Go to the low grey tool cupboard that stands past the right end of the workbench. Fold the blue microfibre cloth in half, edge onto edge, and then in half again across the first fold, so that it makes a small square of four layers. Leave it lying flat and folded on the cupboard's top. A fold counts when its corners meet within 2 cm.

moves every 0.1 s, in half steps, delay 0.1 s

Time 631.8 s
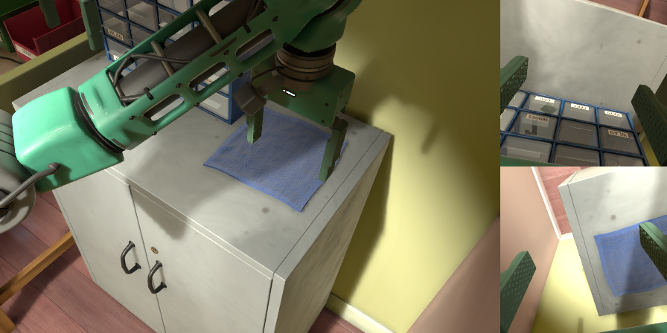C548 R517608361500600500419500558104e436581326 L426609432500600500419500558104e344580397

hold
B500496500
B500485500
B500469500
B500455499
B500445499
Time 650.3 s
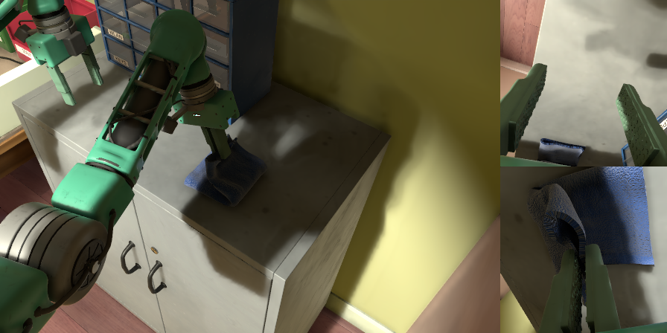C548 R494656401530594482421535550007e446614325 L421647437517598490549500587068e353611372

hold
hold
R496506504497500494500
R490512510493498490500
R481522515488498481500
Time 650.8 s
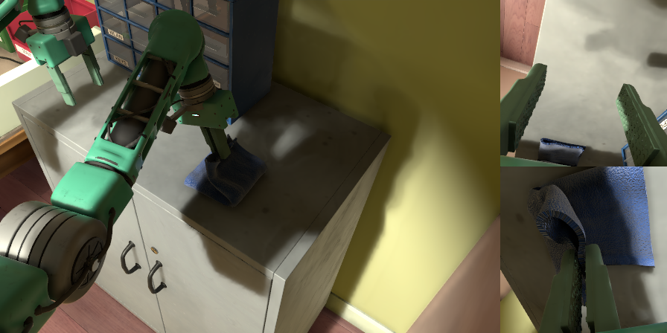C548 R493658402533592479422539548007e445614326 L421647437517598490549500587068e353611372

R477524519484498474500
R475528518484498471500
R478528515485498473500e476490527
R486526508488500478500e484490523
R491520505491500484517
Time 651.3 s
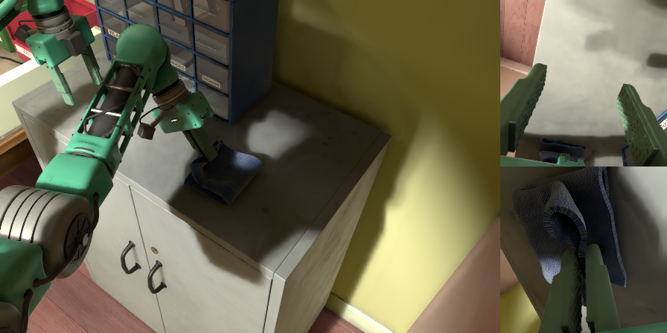C548 R488664406552579468432561541007e440613332 L421647437517598490549500587068e353610372

R497512503
hold
hold
hold
hold
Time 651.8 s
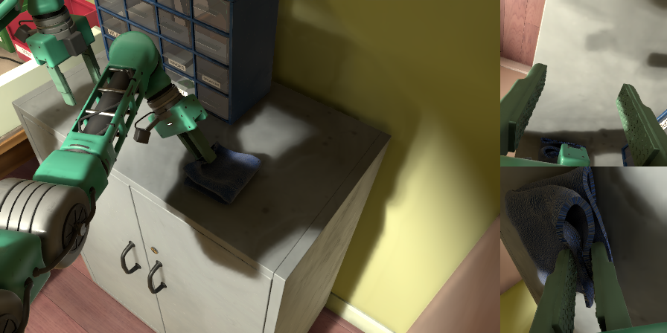C548 R487666406555577467434564540023e439613334 L421647437517598490549500587068e353610372

hold
hold
R487488507500500503500
R478474512503500506500
R477460516507500510500 L504500499
R486458508509500516500 L512500495
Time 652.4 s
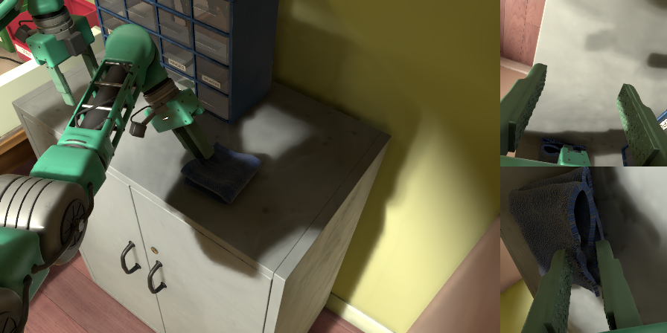C548 R484661408552579469432561541024e439611334 L421647437517598490549500587068e353610372

R507452496513500523500 L526502487501500501500
R528448483516500526500 L537504482503500503500
R548450469517502530500 L559506472504500504500
R558462457516500529500 L576508465503502506500
R570476449515500525500 L591510457504502507500
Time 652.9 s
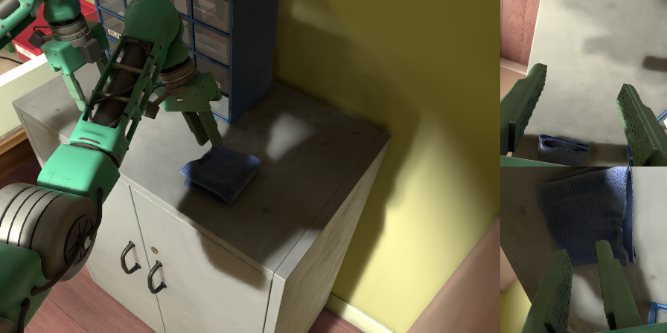C548 R491650403533592480421538548024e445610327 L433648431514599492549500587068e358611372

R573488443512500522500 L598512453504502507500
R576494440511500520500 L602514451504502507500
R574496442511500517500 L604514453505502506500
R576496440511500517500e534500469 L604514453507502507500
R577496439509500519500e536494472 L604514450505502509500
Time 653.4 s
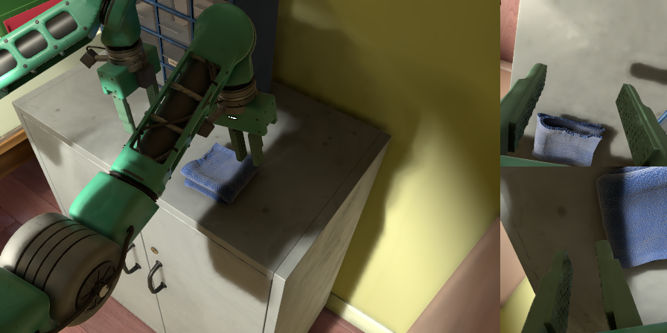C548 R510647389516598490416519550024e453612317 L458652419507600496550500586068e374608374

R579494441511500520500e538488476 L605512451504502507500
R574494445511502517500 L602514454505502506500
R561494451509502513500 L585518459504500504500
R547498462508500512500 L566524468504500504500
R529500476 L540536482
